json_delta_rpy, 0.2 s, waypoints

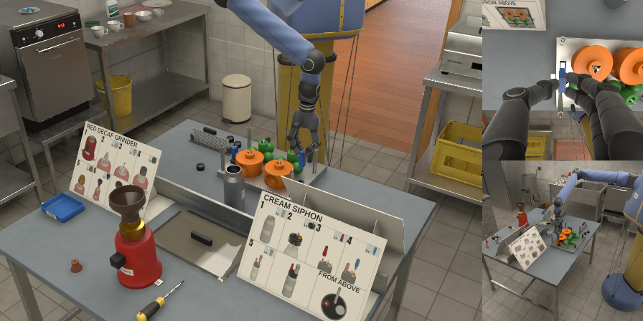R 831 -322 213, -2 -2 -100, -74 -68 3, 8, tips 0 -17 176, 15 14 178, -15 14 178. Base. Camera 2363 -851 1192, -83 15 -54, 19 98 -1

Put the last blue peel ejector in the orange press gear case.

{"arm": {"position": {"x": -0.3, "y": -0.2, "z": -50.4}, "rotation": {"roll": 0.1, "pitch": -0.1, "yaw": 0.7}, "grip": 0.00, "thumb": {"thumb_x": 0.0, "thumb_y": 21.1, "thumb_z": -10.0}, "index": {"index_x": 0.0, "index_y": -16.0, "index_z": -7.0}, "middle": {"middle_x": 0.0, "middle_y": -15.2, "middle_z": -6.2}}}
